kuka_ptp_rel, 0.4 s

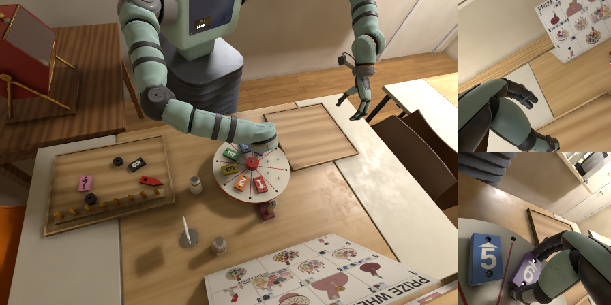R joints 70 38 -65 71 131 -81 -53, 513 -73 69, 1 0 -100, -37 93 0, 48, tips 13 8 105, 18 68 105, 4 69 105. L joints 98 65 -101 87 -87 31 -157, 623 193 192, -7 -29 -96, -97 25 -1, 58, tips 13 -4 105, 18 -75 105, 4 -75 105. Torso joints 215. Base. Camera 765 -479 706, -40 39 -83, 62 78 7

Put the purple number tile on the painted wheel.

R: PTP_REL {A1 0.00, A2 0.01, A3 0.00, A4 0.05, A5 -0.02, A6 0.01, A7 0.04}
R: GRIP(64.1)
R: SET_thumb({thumb_x -2.1, thumb_y -25.9, thumb_z 1.9})
R: SET_index({index_x 0.9, index_y 21.5, index_z 1.1})
R: SET_middle({middle_x 0.0, middle_y 16.8, middle_z 1.1})
L: GRIP(58.5)
